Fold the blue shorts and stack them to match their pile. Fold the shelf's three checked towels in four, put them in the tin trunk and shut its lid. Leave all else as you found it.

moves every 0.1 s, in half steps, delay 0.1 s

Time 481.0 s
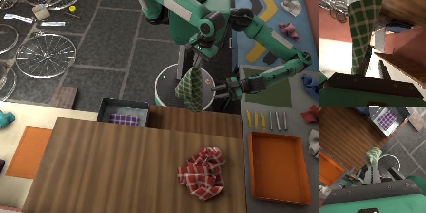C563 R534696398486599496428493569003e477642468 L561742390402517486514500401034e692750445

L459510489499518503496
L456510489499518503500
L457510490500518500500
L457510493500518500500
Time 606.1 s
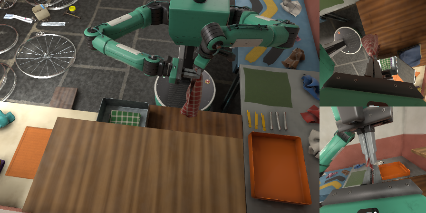C563 R540704391598510482481500402006e414710458 L539699390494600504444500417002e625672418

hold
hold
hold
hold
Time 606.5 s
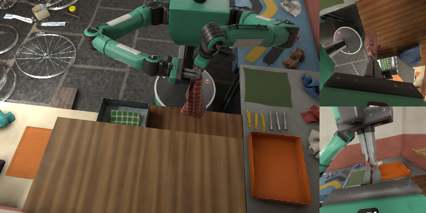C563 R540704391598510482481500402006e414710458 L539699390494600504444500417002e625672418

hold
hold
hold
hold
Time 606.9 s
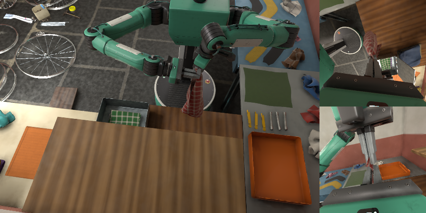C563 R540704391598510482481500402006e414710458 L539699390494600504444500417002e625672418

hold
hold
hold
hold
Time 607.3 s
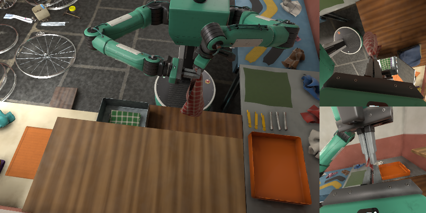C563 R540704391598510482481500402006e414710458 L539699390494600504444500417002e625672418

hold
hold
hold
hold
